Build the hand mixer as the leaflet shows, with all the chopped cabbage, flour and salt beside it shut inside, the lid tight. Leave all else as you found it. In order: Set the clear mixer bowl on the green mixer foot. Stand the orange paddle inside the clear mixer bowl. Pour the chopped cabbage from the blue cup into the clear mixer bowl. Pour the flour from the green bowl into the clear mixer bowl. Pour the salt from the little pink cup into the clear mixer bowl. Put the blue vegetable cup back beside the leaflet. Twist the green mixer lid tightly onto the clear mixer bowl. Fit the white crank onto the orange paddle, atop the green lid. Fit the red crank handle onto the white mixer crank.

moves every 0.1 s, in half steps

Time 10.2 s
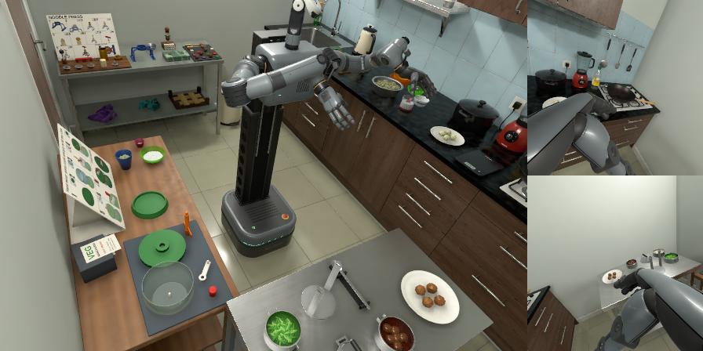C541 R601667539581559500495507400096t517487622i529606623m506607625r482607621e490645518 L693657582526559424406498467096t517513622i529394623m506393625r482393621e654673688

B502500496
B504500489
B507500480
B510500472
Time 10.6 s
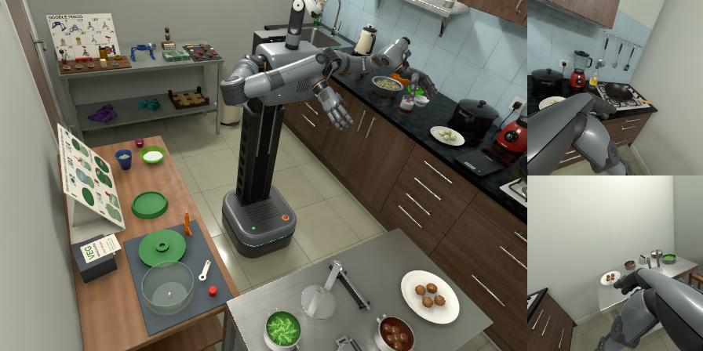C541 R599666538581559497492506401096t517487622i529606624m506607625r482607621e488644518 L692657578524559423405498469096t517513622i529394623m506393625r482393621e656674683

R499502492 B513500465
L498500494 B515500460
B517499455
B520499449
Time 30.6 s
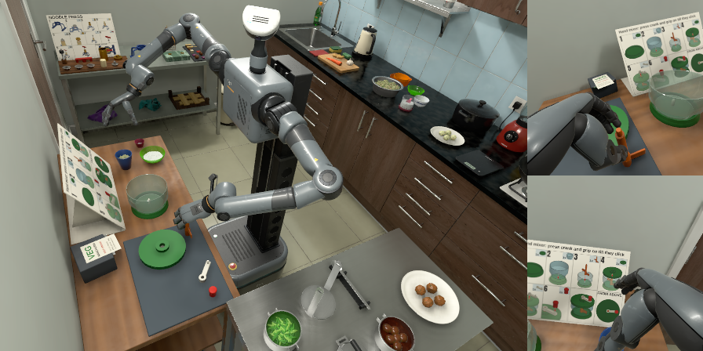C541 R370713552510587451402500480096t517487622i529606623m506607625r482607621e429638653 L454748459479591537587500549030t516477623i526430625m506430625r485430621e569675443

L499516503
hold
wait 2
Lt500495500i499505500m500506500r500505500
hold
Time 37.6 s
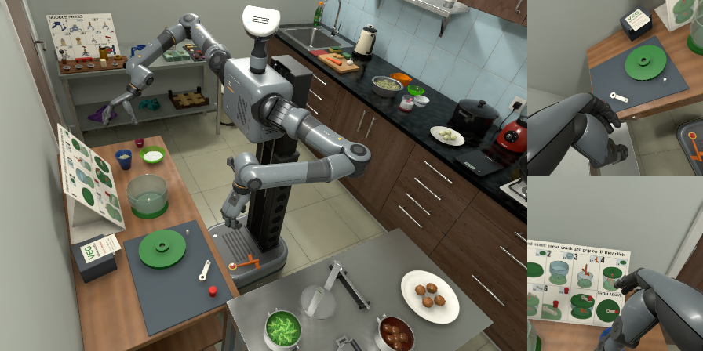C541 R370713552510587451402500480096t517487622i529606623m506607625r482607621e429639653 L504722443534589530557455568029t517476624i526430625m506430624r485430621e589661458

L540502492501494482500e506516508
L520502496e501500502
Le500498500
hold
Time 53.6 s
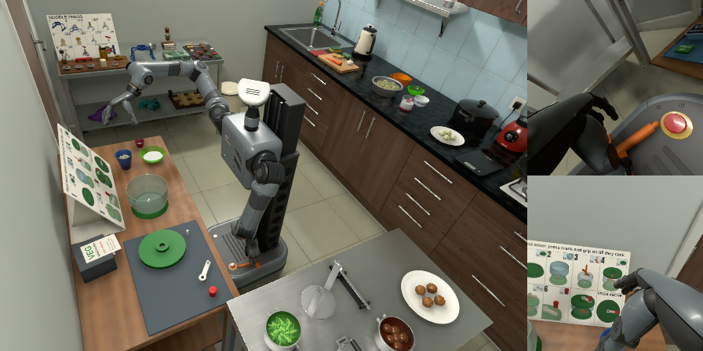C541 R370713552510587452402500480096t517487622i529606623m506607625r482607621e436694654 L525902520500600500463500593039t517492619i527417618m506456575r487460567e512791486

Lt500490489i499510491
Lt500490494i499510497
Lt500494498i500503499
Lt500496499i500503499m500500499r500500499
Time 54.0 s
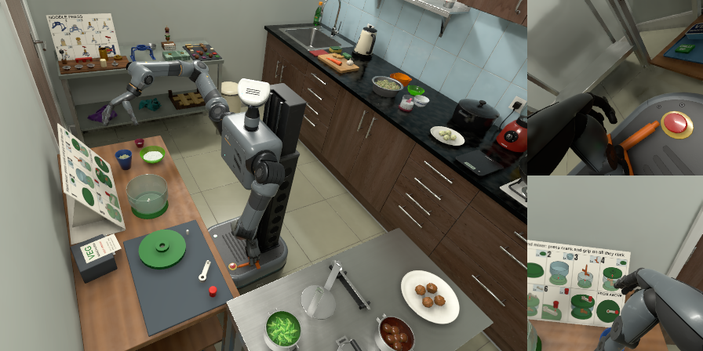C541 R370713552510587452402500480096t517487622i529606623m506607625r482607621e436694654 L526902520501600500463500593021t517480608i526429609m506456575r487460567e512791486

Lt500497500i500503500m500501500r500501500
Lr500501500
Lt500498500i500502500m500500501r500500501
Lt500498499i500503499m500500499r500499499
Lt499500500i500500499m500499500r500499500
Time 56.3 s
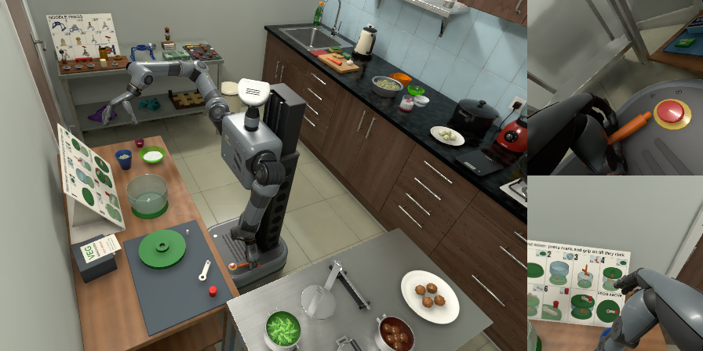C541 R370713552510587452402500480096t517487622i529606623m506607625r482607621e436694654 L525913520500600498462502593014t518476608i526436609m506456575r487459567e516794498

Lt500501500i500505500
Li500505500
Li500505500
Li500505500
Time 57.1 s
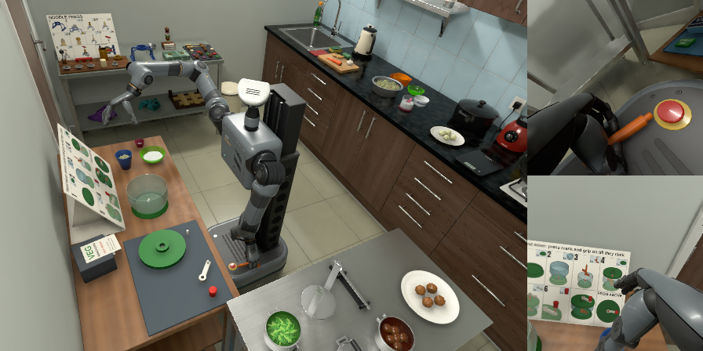C541 R370713552510587452402500480096t517487622i529606623m506607625r482607621e436694654 L525913519500600498462502593009t517477608i524447609m506456575r487459567e516794498

Lt500495499i500503498m500501497r500500498
Lt500494498i500503497r500500497
Lt500495498i499505497m500500497
Lm500500497r500500497
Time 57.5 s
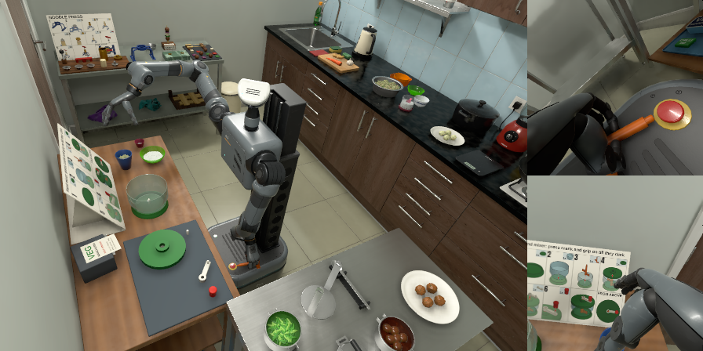C541 R370713552510587452402500480096t517487622i529606623m506607625r482607621e436694654 L525913520500600498462502593004t517472607i525446609m506456572r487459564e516794498

Lt501497499m500500497r500500497
Lm500500497
L500496500m500500497r500500497
L499492498
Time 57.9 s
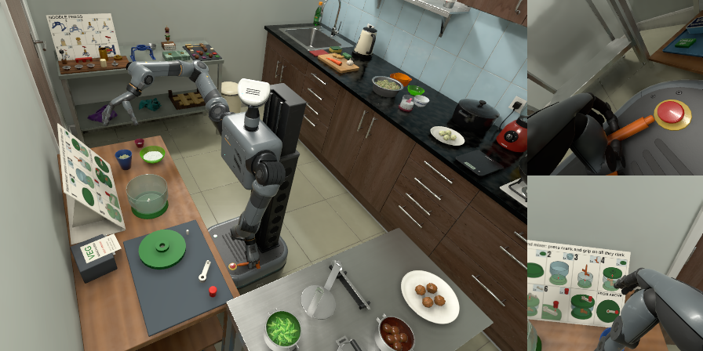C541 R370713552510587451402500480096t517487622i529606623m506607625r482607621e436694654 L525913520500600498462502593004t517472608i525446609m506456568r487459560e516794498

L500486500m500500497r500499497
L500484500
L500482500m500500497r500499498
L500482500
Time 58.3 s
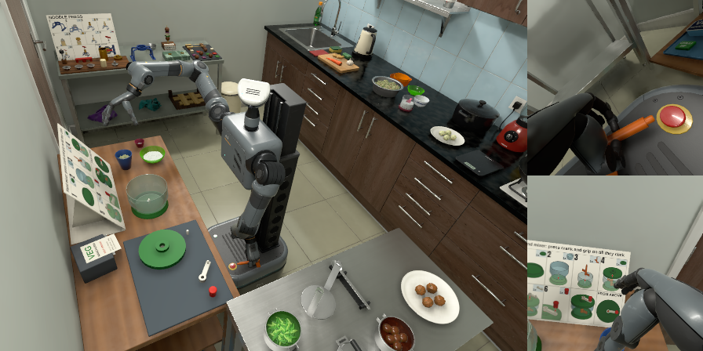C541 R370713552510587451402500480096t517487622i529606623m506607625r482607621e436694654 L525909519500600498462502593004t517472608i525446609m506456565r487458558e515793494

L500480500
L500478500m500499499r500499499
L500482500
hold
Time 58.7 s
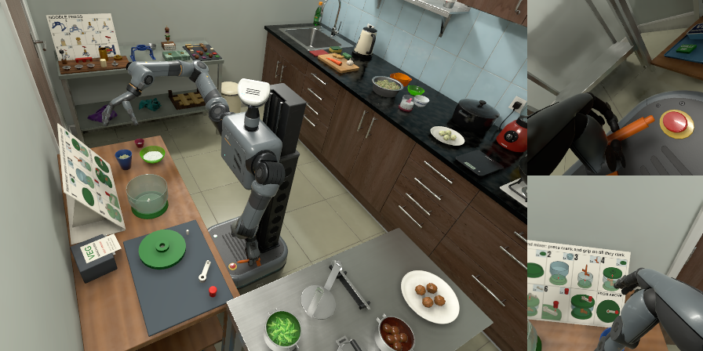C541 R370713552510587451402500480096t517487622i529606623m506607625r482607621e436694654 L526905519500600498462502593004t517472608i525446609m506455563r486457557e513792490

hold
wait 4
L500498500
L500494500
Re503490501 L500490500e502490499
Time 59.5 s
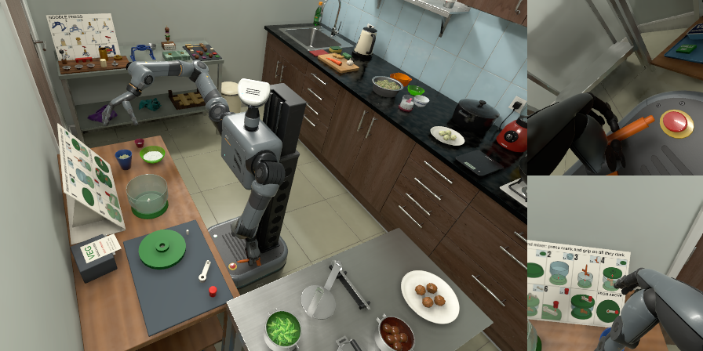C541 R370713552510587451402500480096t517487622i529606623m506607625r482607621e436694654 L526905519500600498462502593005t517472608i525446609m506455563r486457556e513792490

R500502500e505482502 L500488500e503486503
Re505480502 L500486500e503482501
Re505480502 L500482500e500482500
Re505476502 L500478500e500478500
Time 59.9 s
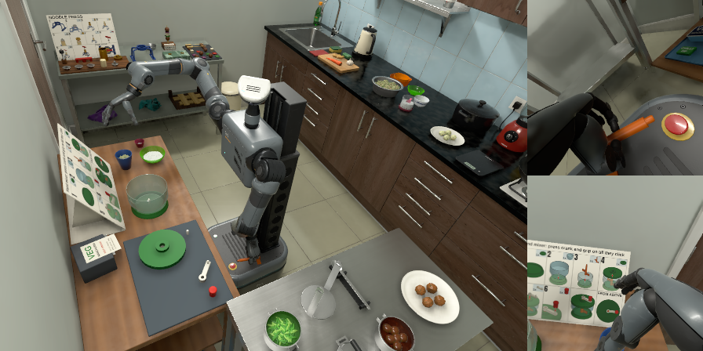C541 R370713552510587451402500480096t517487622i529606623m506607625r482607621e437690654 L526901520500600498462502593005t517472608i525446609m506455563r486457556e513788490

Re505472502 L500476500e500474500
Re505470502 L500472500e500472500
Re505468502 L500470500e500468500
Re503466503 L499468498e500466500
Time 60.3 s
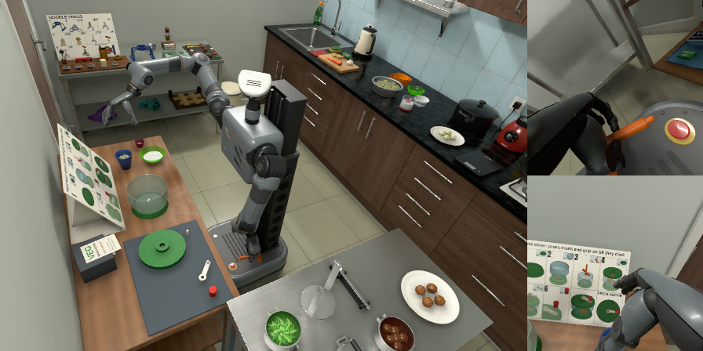C541 R370713552510587451402500479096t517487622i529606623m506607625r482607621e438683655 L525895519500600498462502593005t517472608i525446609m506455563r486457556e513782490

Re503462503 L500464500e500464500
Re503462501 L500462500e500462500
R500502500e501462502 L500460500e500460500
Re500460500 L500460500e500460500
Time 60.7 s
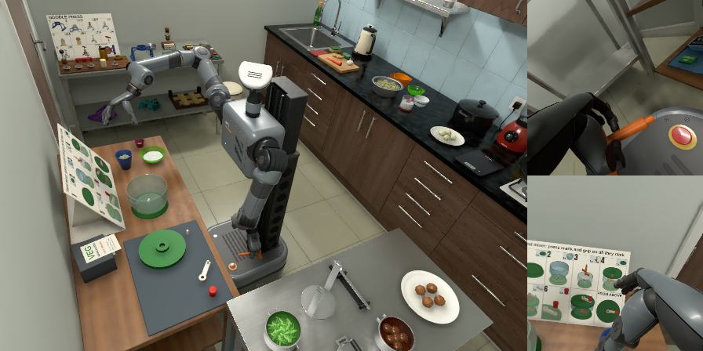C541 R370713552510587451402500480096t517487622i529606623m506607625r482607621e439675655 L525887519500600498462502593005t517472608i525446609m506455563r486457556e513774490

Re500462500 L500458500e499460498
Re498464501 L500456500e498460496
Re496464500 L502456499e498460496
Re496464500 L502454499e498458496
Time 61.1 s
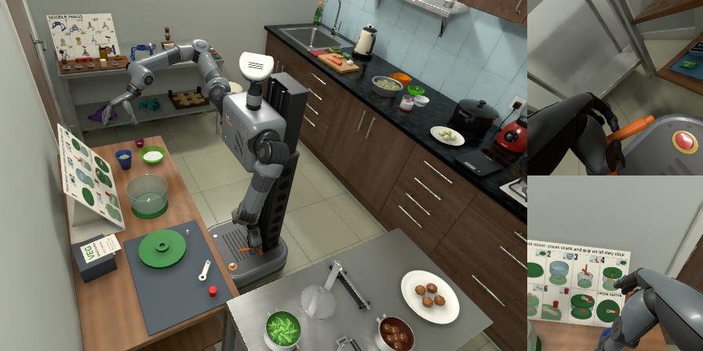C541 R370713552510587451402500479096t517487622i529606623m506607625r482607621e438667655 L526877520500600498462502593005t517472608i525446609m506455563r486457556e513765489

Re495464498 L500454500e498458496
Re493466499 L500460500e499460498
Re493468499 L500460500e500460500
Re493466499 L500460500e500460500
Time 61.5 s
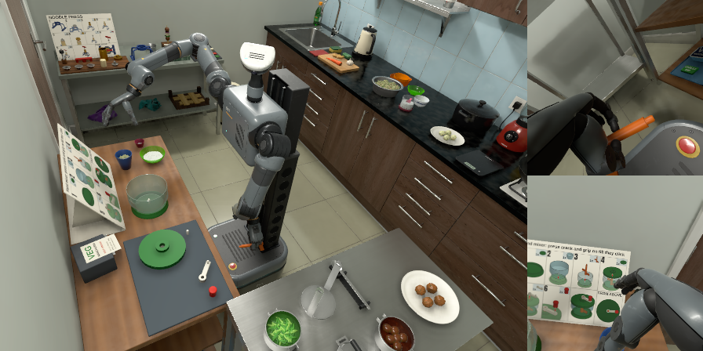C541 R370713552510587451402500479096t517487622i529606623m506607625r482607621e437659655 L526868519500600498462502593005t517472608i525446609m506455563r486457556e513756489

Re492468497 L500460500e500460500
Re490470498 L500462500e500460500
R500500500e490470498 L500460500e500460500
Re490470498 L500460500e500460500
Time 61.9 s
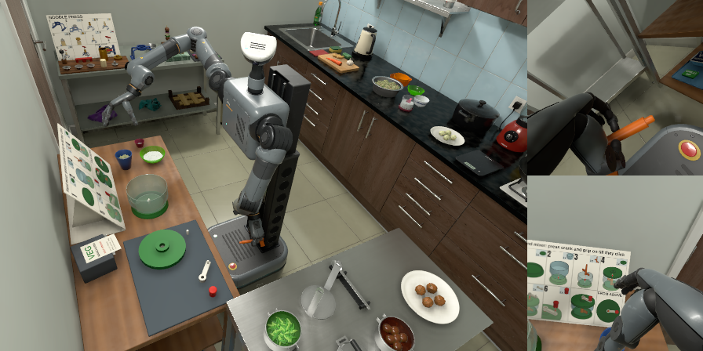C541 R370713552510587451402500479096t517487622i529606623m506607625r482607621e435652654 L526859519500600498462502593005t517472608i525446609m506455563r486457556e513747489

Re488472498 L500460500t502498498e500460500
Re488472498 L500462500e501460502
Re488472496 L500464500e502460504
Re488472496 L500466500e502460506
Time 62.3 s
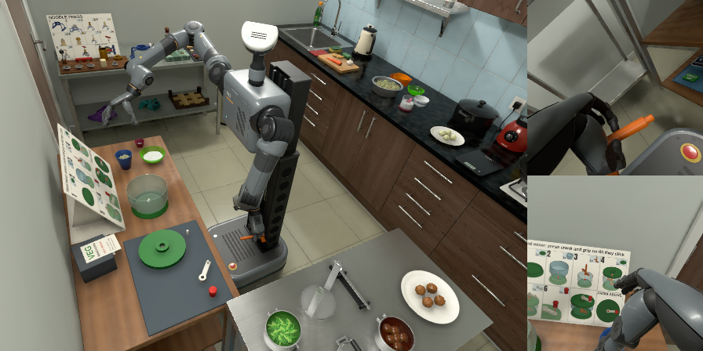C541 R370713552510587451402500479096t517487622i529606623m506607625r482607621e433646654 L526851519500600498462502593005t517472608i525446609m506455563r486457556e513738489

Re488474496 L500470500e503462507
Re490478498 L500472500e502468506
Re492484497 L500474500e500474500
Re495486498 L500478500e499478498
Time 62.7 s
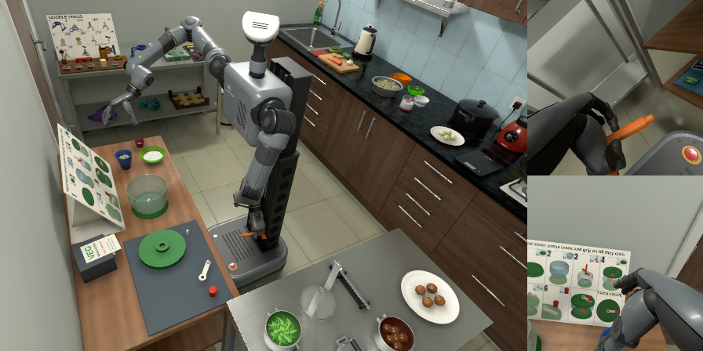C541 R370713552510587451402500479096t517487622i529606623m506607625r482607621e430641653 L526845519500600498462502593005t517472608i525446609m506455563r486457556e513731490

R500498500e495488498 L500480500e499480498
Re496490500 L500482500e500484500
L500486500e500488500
L500492500e500492500
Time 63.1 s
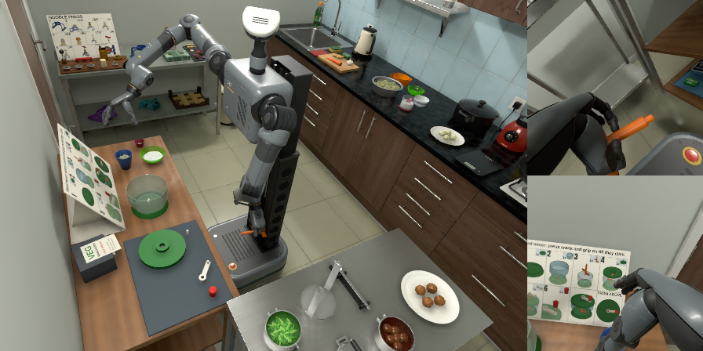C541 R370713552510587451402500479096t517487622i529606623m506607625r482607621e429639653 L525841519500600498462502593005t517472608i525446609m506455563r486457556e513728490

L500494500e500496500
hold
hold
Rt500501500i500499500m500499500r500499500 L498488486504506498500
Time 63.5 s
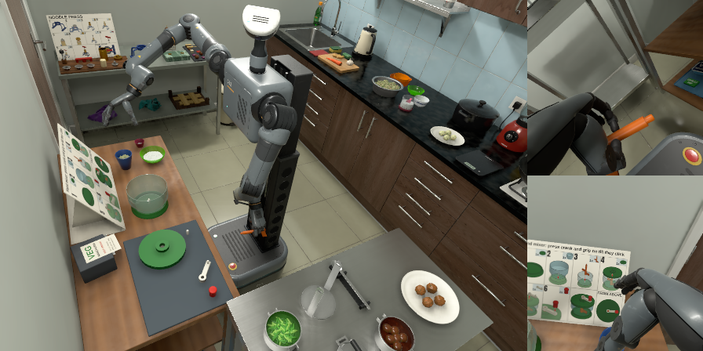C541 R370713552510587451402500480096t517487622i529606623m506607625r482607621e429639653 L525840519500600498462502593005t517472608i525446609m506455563r486457556e513727490

Rt500506502i499494501m500493500r501493500 L496472469506512498500
Rt500511502i499489501m500488500r501488500 L492456451509518496500
Rt500515501i499486501m500488500r501489500 L489444437513524495500
Rt500513500i499488500m500488500r501489500 L488436429515526494500
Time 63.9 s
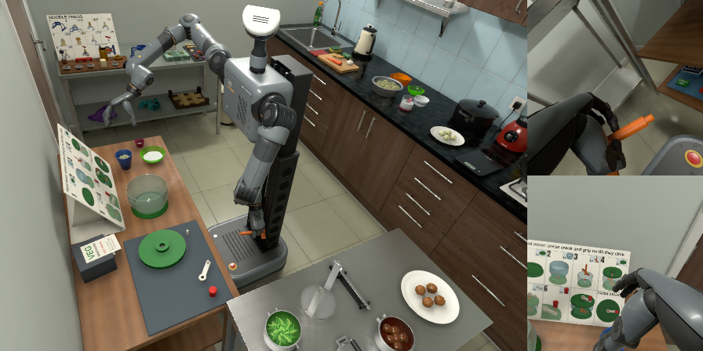C541 R370713552510587451402500480080t517498624i528594625m506596625r483596621e429639653 L524832510504600505475496597005t517472608i525446609m506455563r486457556e508721474

Rt500509499i499489500m500488500r501488500 L489434428515526494500
Rt500510500i499489500m500488500r501488500 L489434428516528496500
Rt500513500i499488500m500488500r501488500 L487434427516528496500
Rt500513500i499488500m500488500r501488500 L487434427515528494500
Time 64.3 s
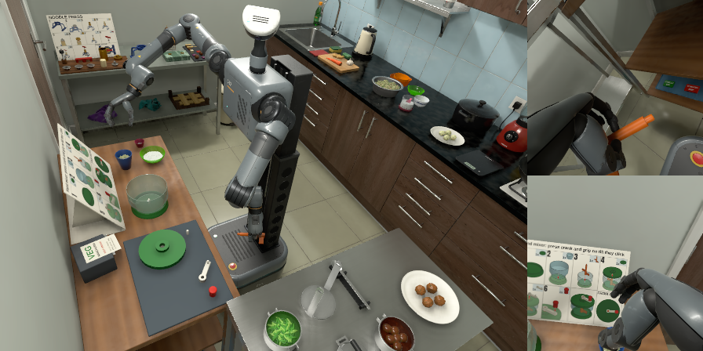C541 R370713552510587451402500480052t517512624i527580625m506581625r484581621e429639653 L522817494510598515495485599005t517472608i525446609m506455563r486457556e500704455

Rt500510500i500495500m500490500r501490500 L489434427513528495500
Rt500502500i500495500m500495500r500495500 L489436428513528495500
Rt500502500m500497500r500497500 L487434427515526494500
Rt500502500 L485434428515526494500e524388442
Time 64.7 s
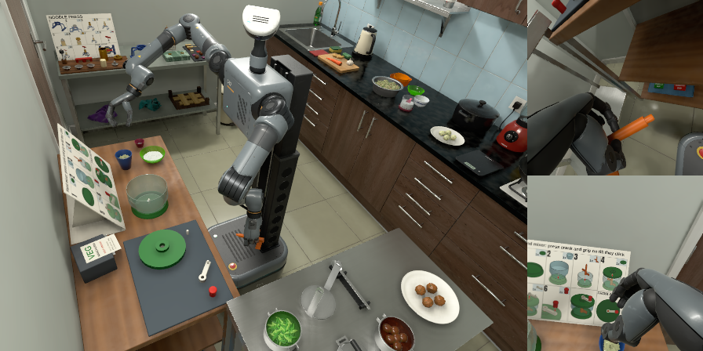C541 R370713552510587451402500480036t517520624i526572625m506572625r485572621e429639653 L519802479518596523514475596005t518472608i525446609m506455563r486457556e496682442

Rt501517497i499491498m500494499 L486434430513526495500e562390441
Rt500502500i500498500m500499500 L487430432512526497500e583388450
Ri500502500m500501500 L486426435511526500500e596388464
L482424441510524502500e611392480
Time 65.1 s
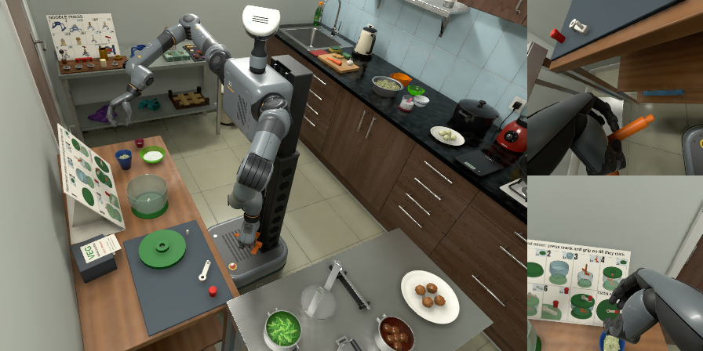C541 R370713552510587451402500480027t517526623i525569624m506570624r485571621e429639653 L516787464526593527531465588005t518472608i525446609m506455563r486457556e513657430

L480422443508520503500e622398496
L478418448507518506500e648412516
L478416453506518508500e673436540
L478414457505516511500e691466567
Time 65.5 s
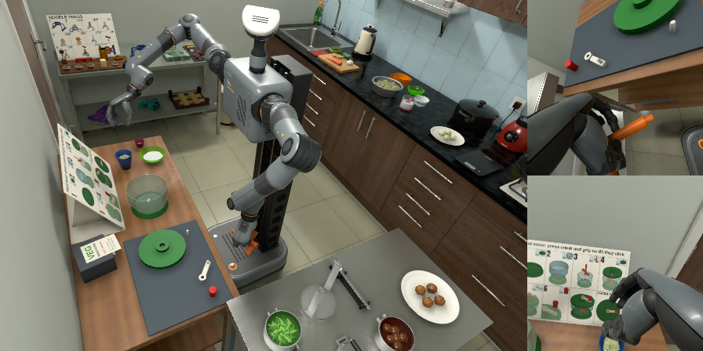C541 R370713552510587451402500480032t517523624i526571625m506571625r485571621e429639653 L511769453526592528545462581005t518472608i525446609m506455563r486457556e545638433

L476414464503514512500e675492587
L477412466502514514500e635496589
L478410468500512515500e589484578
L474410470500510515500e560478566
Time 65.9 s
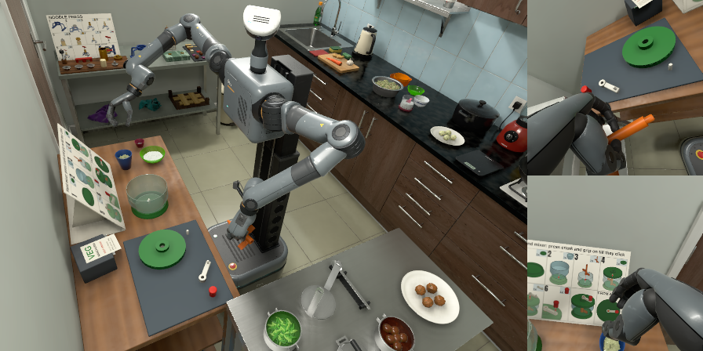C541 R371713552510587451402500479032t517523624i526571625m506571625r485571621e429639653 L505750447519594528557467575005t518472608i525446609m506455563r486457556e575636451

L471412473500510515500
L465416480501510517500
L458420487503508518500
L448428496506508519500
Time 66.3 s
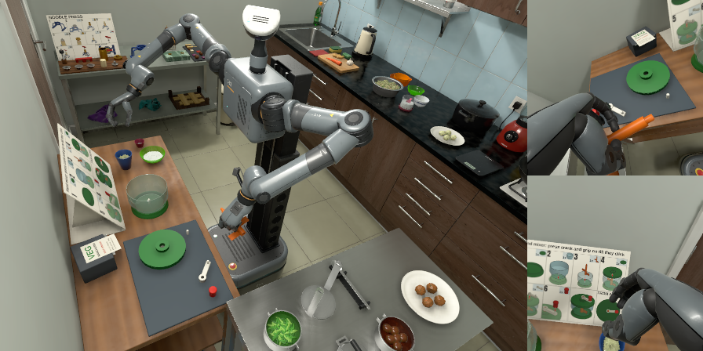C541 R370713552510587451402500480032t517523624i526571625m506571625r485571621e429639653 L496731442508596528566474571005t518472608i525446609m506455563r486457556e583633461

L438438507507508521500e505512502
L429452517509508520500
L426464525510506520500
L423478533510504520500
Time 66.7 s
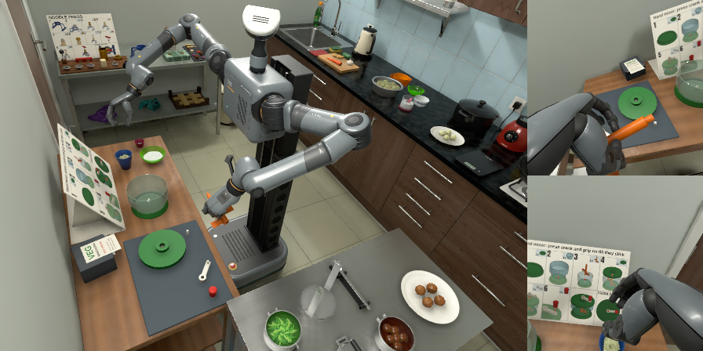C541 R370713552510587451402500480032t517523624i526571625m506571625r485571621e429639653 L481720446496594533573480565005t518472608i525446609m506455563r486457556e581635458

L423488539510502520500
L425496543511502517500
R502498499 L427502544511502517500
R509496490497500499500 L425504544511502517500
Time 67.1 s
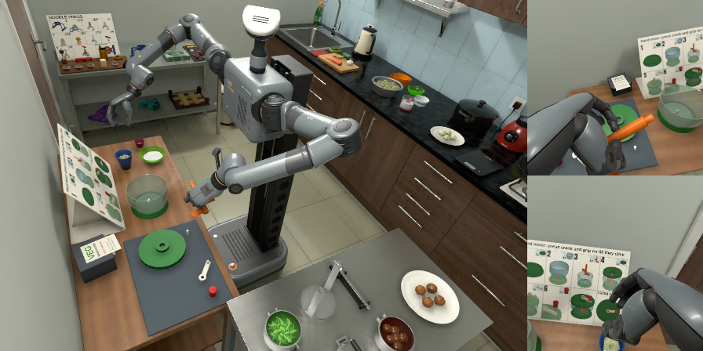C541 R370713552510587451402500480032t517523624i526571625m506571625r485571621e429639653 L463719455484590541576485563005t518472608i525446609m506455563r486457556e570634447

R518494475491500495500 L427504544511502515500
R530492459484500492500 L427502544511502515500
R542488445478500490500 L427502544509502516500
R549486436476500489500 L427504544509502516500e414498465
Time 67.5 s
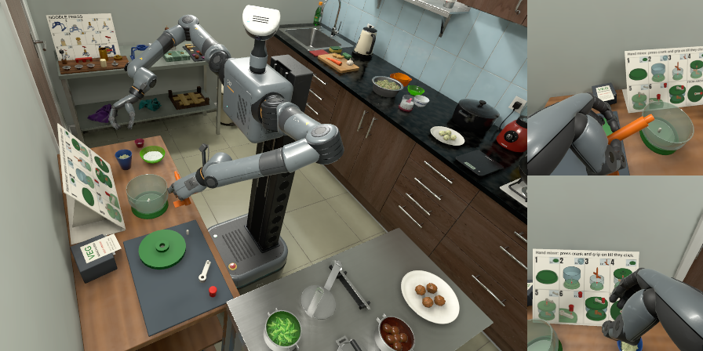C541 R377711544514580442402503479032t517523624i526571625m506571625r485571621e427640652 L447719465475584548579489560005t518472608i525446609m506455563r486457556e554634437

R553484430473500487500 L428502545511502515500
R554484427473500487500 L425502544511502517500
R554484427473500487500 L427502544511502517500
R554484427472500486500 L426502542511500515500
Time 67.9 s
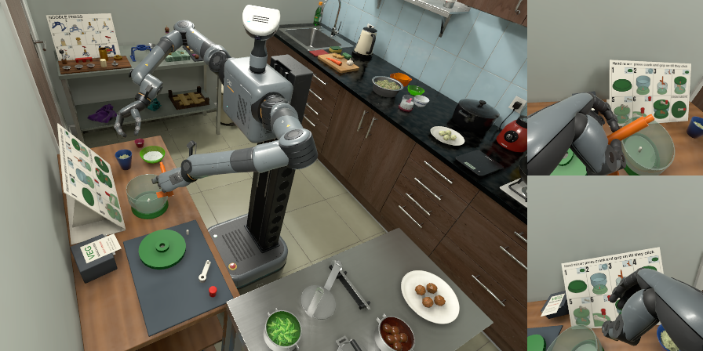C541 R388707527521565427403507478032t517523624i526571625m506571625r485571621e422647649 L430720476467576556582493557005t518472608i525446609m506455563r486457556e535637431

R554486427472500486500 L428502541511500515500
R550486433474500489500 L428502541511500515500
R545488442478500490500 L431502538509500516500
R535490455483500490500 L443500530507500512500
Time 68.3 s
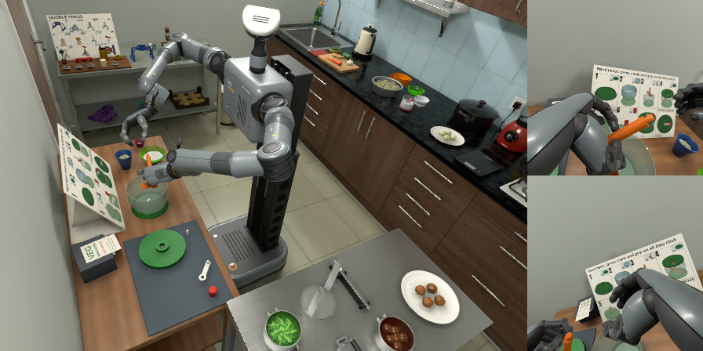C541 R399703512527548416404512476032t517523624i526571625m506571625r485571621e417659644 L414721486460567562583498556005t518472608i525446609m506455563r486457556e521648429

R525492468487500495500 L459500522506500508500
R515496483492500497500 L479500511
hold
hold
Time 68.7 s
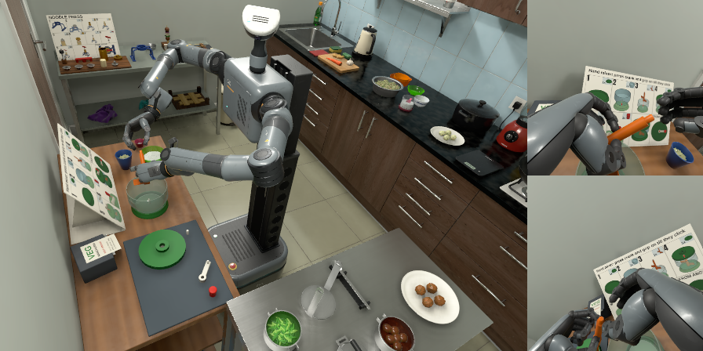C541 R403702508528542414404513475032t517523624i526571625m506571625r485571621e416665642 L408721489458564564583500555005t518472608i525446609m506455563r486457556e517653430

hold
R507504491
R514508481501500502500
R514512477
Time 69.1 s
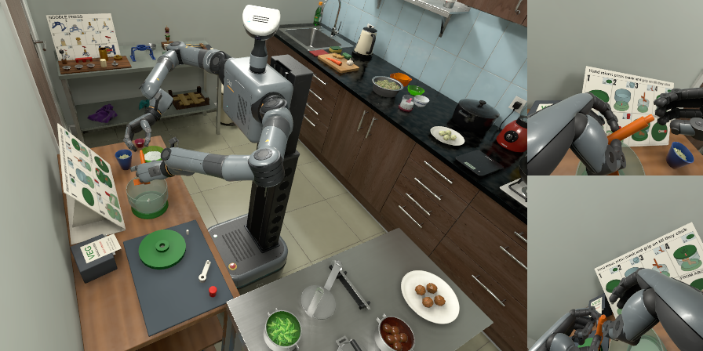C541 R404703506528542414404513475032t517523624i526571625m506571625r485571621e415668641 L409721489458564564583500555005t518472608i525446609m506455563r486457556e517653430

R510514478
R509514481
R508514484
R506516484
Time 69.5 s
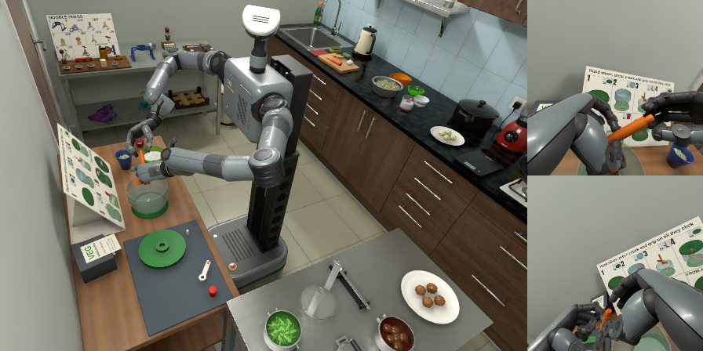C541 R406706501528542414404513475032t517523624i526571625m506571625r485571621e414674637 L409721489458564564583500555005t518472608i525446609m506455563r486457556e517653430

R507514482
R507514482
R506512484
R505508491
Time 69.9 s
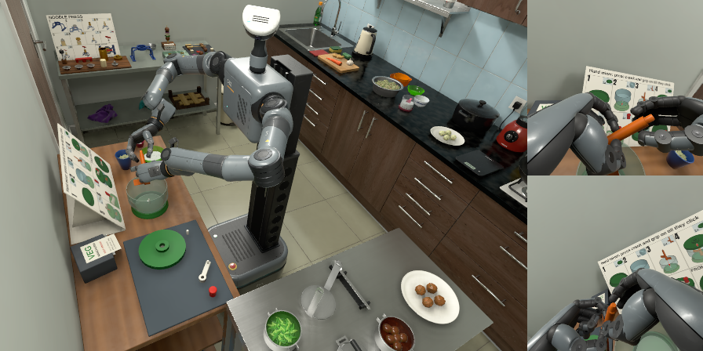C541 R407709498528542414404513475032t517523624i526571625m506571625r485571621e413679633 L409721489458564564583500555005t518472608i525446609m506455563r486457556e517653430

hold
hold
hold
R500500500t500505500i500496500m500495500r500495500
hold
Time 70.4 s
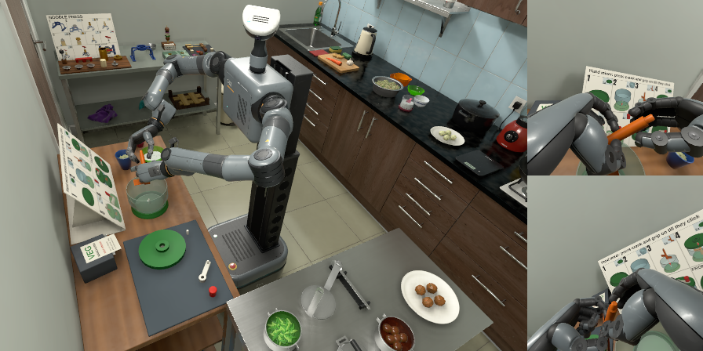C541 R408709497528542414404513475030t517524624i526571625m506570625r485570621e413679633 L409721489458564564583500555005t518472608i525446609m506455563r486457556e517653430

Rt500505500i500496500m500495500r500494500
Rt500504500i500496500m500495500r501494500
Rt500504500i500496500m500495500r500494500
Rt500504500i500496500m500495500r501494500
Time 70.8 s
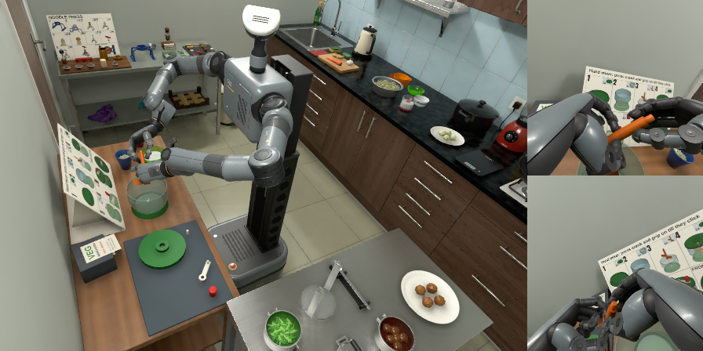C541 R408709497528542414404513475018t517530624i525565625m506563625r486562621e413679633 L409721489458564564583500555005t518472608i525446609m506455563r486457556e517653430

Rt500504500i500495500m500495500r501494500
Rt500505500i500495500m500495500r501494500
Rt499500500i500495500m500495500r501494500
Rt500499500i500500499m500495500r500495500
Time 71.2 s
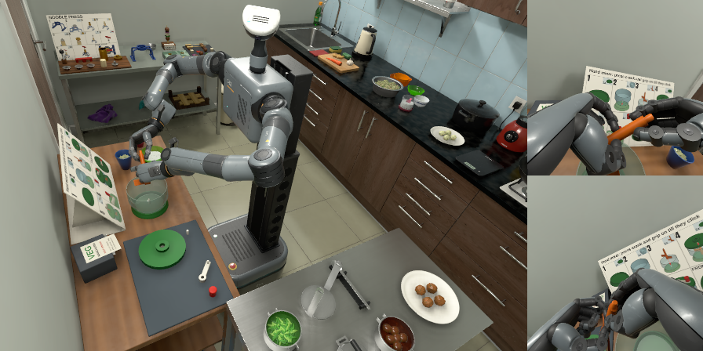C541 R408709497528542414404513475010t517532624i525561625m506557625r487555621e413679633 L409721489458564564583500556005t518472608i525446609m506455563r486457556e517653430

Ri500501500m500495500
Rt501506498i500497499m500499499
Rt501513497i499493499m500499499
Rm500499498
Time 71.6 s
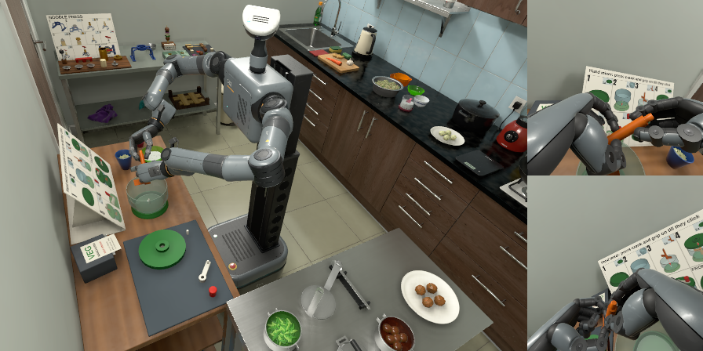C541 R408709497528542414404513475009t517532624i525560625m506556625r487552621e413679633 L409721489458564564583500555005t518472608i525446609m506455563r486457556e517653430

Rt501512497i499493498m500497498
Rt501513496i499491497m500496498
Rt501514496m500495498
hold
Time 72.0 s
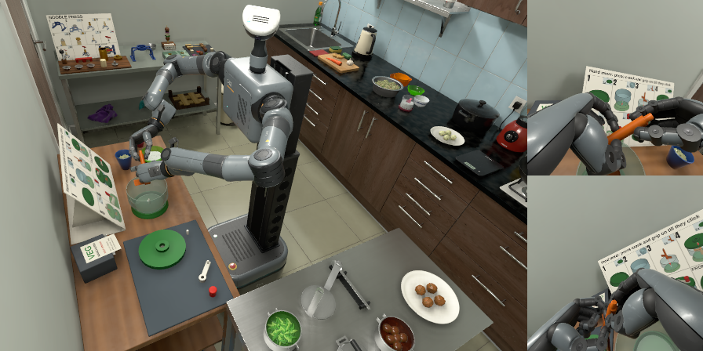C541 R408709497528542414404513475008t516534624i525560625m506556625r487552621e413679633 L409721489458564564583500556005t518472608i525446609m506455563r486457556e517653430

hold
Lt501499499i500503499
Lt499500500i500501500
Lt500501500i500499500
